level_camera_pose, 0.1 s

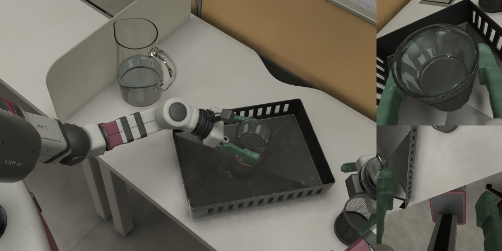R 312 777 388, 5 97 23, 13 22 -97, 100. L 170 993 651, 90 44 -3, -3 0 -100, 84. Camera 1106, 2 82 57, 100 -2 0
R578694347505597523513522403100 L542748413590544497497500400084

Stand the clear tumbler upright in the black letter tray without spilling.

L549751410590543497497500400074
